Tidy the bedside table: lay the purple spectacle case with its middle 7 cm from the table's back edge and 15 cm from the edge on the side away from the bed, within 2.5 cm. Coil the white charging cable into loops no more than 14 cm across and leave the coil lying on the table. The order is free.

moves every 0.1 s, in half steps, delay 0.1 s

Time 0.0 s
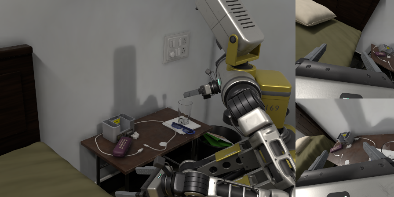C523 R552667651406533504515533593110e646658590 L491659461416532544545494589110e608656439

hold
R498500501
R491496500498500505500
R479488497494500514500e492510506
R465480498488502522500e489514510
R453470499485502528500e481522516
R442462500481502537500e473528518
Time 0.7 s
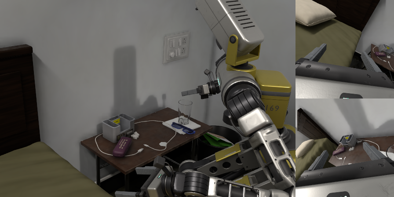C523 R548665651403524503512538592110e644660592 L491659461416532544545494589110e608656439

R433456500474502542500e466532522
R428450503467502546500e460536527
R423448508460504549500e455540530
R420448509454504550500e447542532
R413454510447502547500e438540533
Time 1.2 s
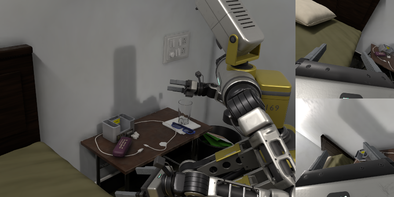C523 R530653651401486504494562578110e635669598 L491659461416532544545494589110e608656439

R406462509439500540500e431538537
R399474504434496533500e424536541
R388488496429490525500e419532543
R376504480427484515500e414524546
R365518459427478501500
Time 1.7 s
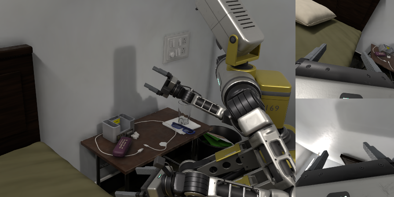C523 R504644653410460519467589533110e616679608 L491659461416532544545494589110e608656439

R357534436433472487500
R357544409438466475500e406502550
R367556384445462463500e407494552
R385568361456458453500e408484553
R407580352467456443500e409474555
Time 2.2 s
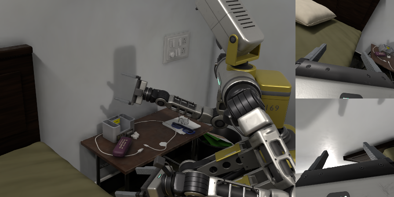C523 R467653633402484513481593469110e590681620 L491659461416532544545494589110e608656439

R433588355476456436500e410466552
R463590373486458433500
R488586401494464431500
R507580429500470433500e423446548
R523570457505474435500e431442546
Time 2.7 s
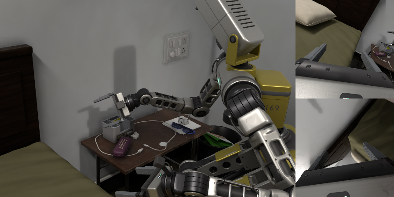C523 R452676599411539477546577456110e567672632 L491659461416532544545494589110e608656439

R537562484510478436500e439440540
R545550500511482438500e446442534
R550540515511488443500e455444532
R553528529514492448500e463446528
R552518536512492453500e470450524
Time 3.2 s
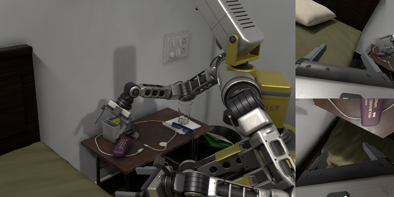C523 R461691594452582469587541472110e552658642 L491659461416532544545494589110e608656439

R549510538510494459500e475454522
R543502536511498463500e480460517
R537496533509500469500e484466513
R531494529505500475500e489472510
R523494524504498482500e493478508
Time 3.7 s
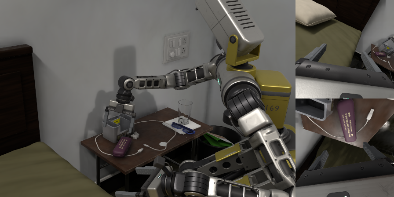C523 R474693604486596477597509478110e546646648 L491659461416532544545494589110e608656439

R516496514503498487500e494486505
R508498507
R504500503501500497500
R500498500
hold
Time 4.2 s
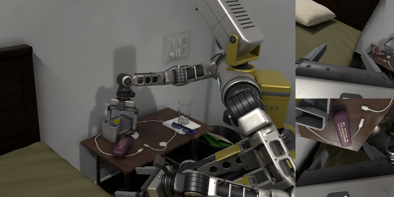C523 R478692608496598479598500479110e545643649 L491659461416532544545494589110e608656439

hold
R500504500 L500504500
R500516500e500514500 L500514500e500514500
R500532500e500532500 L500530500e500532500
R500546500e500544500 L500546500e500544500
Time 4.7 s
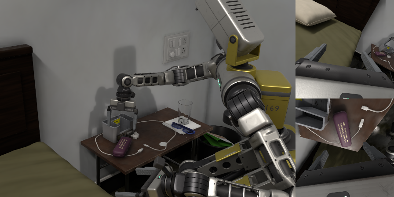C523 R477694608496598480598500479110e545644649 L491661461416532544545494589110e608657439

R500550500e502548499 L500550500e501546502
R500550500e502546499 L500550500e501546502
R499542498e500544500 L500542500e500544500
R500526500e499534503 L500528500e498534496
hold
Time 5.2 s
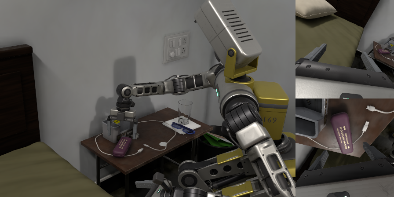C523 R477706608496598480598500479110e545656649 L491673461416532544545494589110e608669439

hold
hold
hold
hold
R501512497500500500496
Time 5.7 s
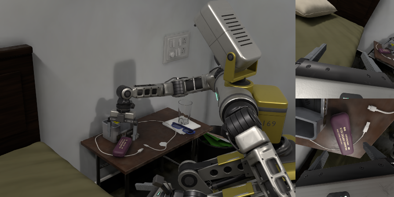C523 R477707608496598479598500479110e545658649 L491674461416532544545494589110e608671439

R500524496
R502542495500502500496
R503554492
R504558494500502500496
R500550496
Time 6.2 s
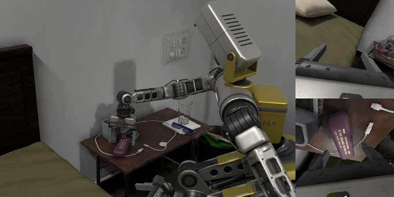C523 R478715607496598479598500478102e546661648 L491674461416532544545494589110e608671439

R501536497501500502496
R499520498
R500508500500500500496
hold
R500500500500500500496
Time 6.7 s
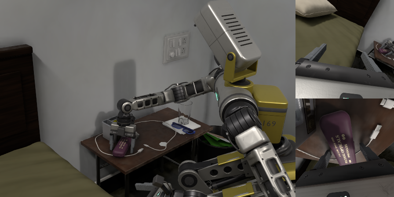C523 R478723606495598480598500478090e546664646 L491674461416532544545494589110e608671439

hold
R500500500500500500496
hold
R500498500500500500496
hold
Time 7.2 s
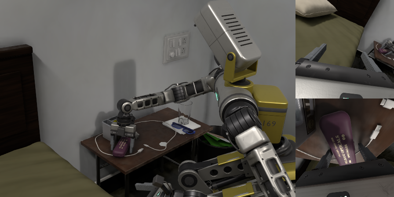C523 R478723606495598480598500478082e546664646 L491674461416532544545494589110e608671439

R500500500500500500496
hold
R500500500500500500496
R500500500
R500500500500500500496
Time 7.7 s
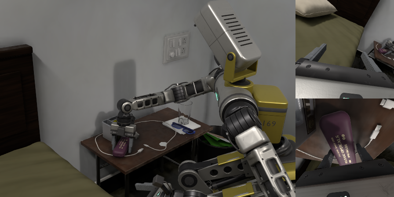C523 R478723606495598480598500478070e546664646 L491674461416532544545494589110e608671439

hold
R500500500500500500496
hold
R500500500500500500496
hold
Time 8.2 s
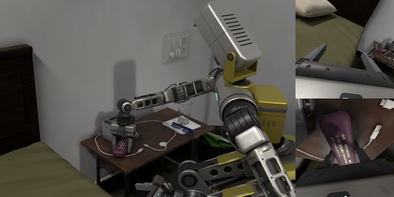C523 R478723606495598480598500478062e546664646 L491674461416532544545494589110e608671439

R500500500500500500496
hold
R500500500500500500496
hold
R500500500500500500505
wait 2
R503486501
R506468499
R509438500
R514416502501502502500
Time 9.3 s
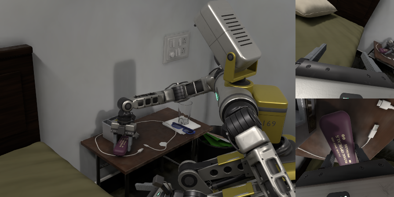C523 R479720606495598480598500478058e547663647 L491674461416532544545494589110e608671439

R526412520505510506500
R538424544511520512500
R548450568514530520500
R553474583514534524500
R555488591512536528500
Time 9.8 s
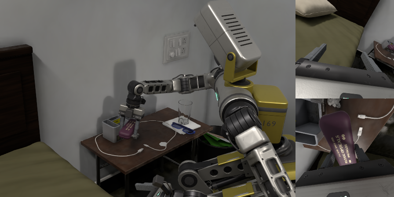C523 R486701614484598488593512465058e556655659 L491674461416532544545494589110e608671439

R553492592510538529500
R552494593508536525500
R550496594504534521500
R547498597499532516500
R545500598494532510500
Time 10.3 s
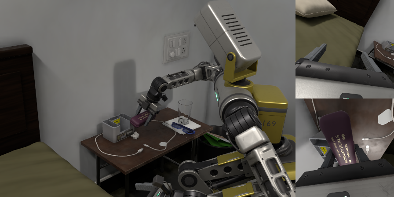C523 R500699639460591506571535439058e584640673 L491674461416532544545494589110e608671439

R542504600488530504500
R540506601487528500500
R537508600484528495500
R535510599481528489500
R533512600481526485500
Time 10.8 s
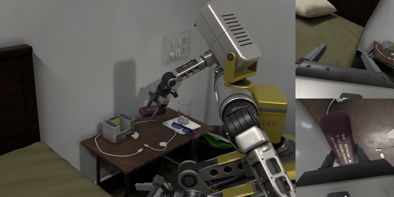C523 R511700665459591508551529419058e597618674 L491674461416532544545494589110e608671439

R533514600480526483500
R532516598480526483500
R529520593482526482500
R526534581485522483500
R521550563488518486500
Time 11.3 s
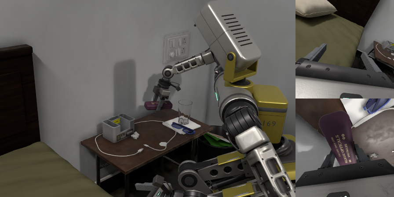C523 R520704692474597499532508406058e596619675 L491674461416532544545494589110e608671439

R512560537494510492500
R505560513
R502546504
R501530502
R500514500
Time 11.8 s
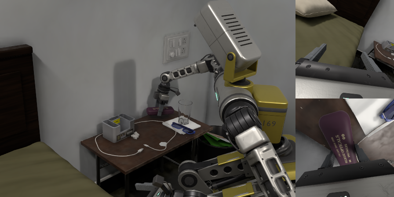C523 R522718701480598495524500403058e591632675 L491674461416532544545494589110e608671439

hold
hold
R500502500
R500506500
R499512498
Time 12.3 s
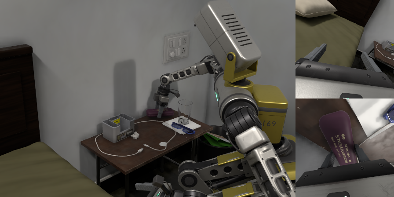C523 R522720701480598495524500403058e591633674 L491674461416532544545494589110e608671439

R499514498
R500514500
R500510500500500500511
hold
R500500500
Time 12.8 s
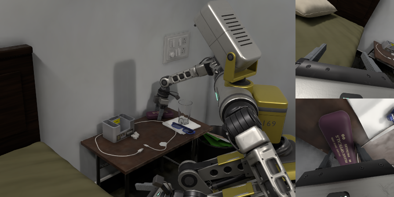C523 R522723700480598495524500403069e590635674 L491674461416532544545494589110e608671439

hold
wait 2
R500490500
R503474501
R503452501
R504436500498502501500
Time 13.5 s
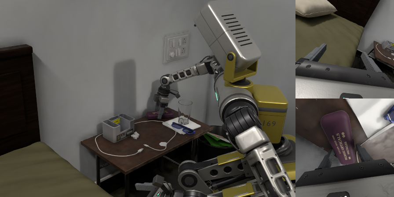C523 R523720701480598495524500403069e591634674 L491674461416532544545494589110e608671439

R504426489496508500500
R500426473493520499496
R489446438483544497500
R479472405471568497496
R475492385464582496500
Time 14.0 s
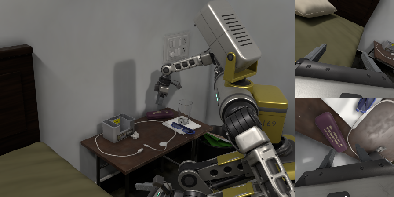C523 R522703691479597491501491400061e595621675 L491674461416532544545494589110e608671439

R474498379462588492496
R473502377462590488500
R472504375461590486496
R472502375461588484500
R471500376459588481496
